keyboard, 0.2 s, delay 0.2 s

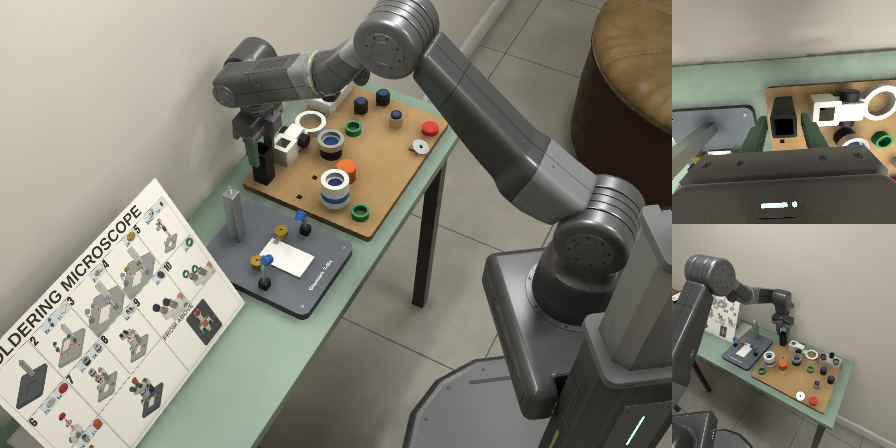R -157 1158 1153, 0 100 0, 47 0 88, 48. Base. Camera 1236, -1 77 64, 100 1 0

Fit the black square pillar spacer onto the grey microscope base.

> x21
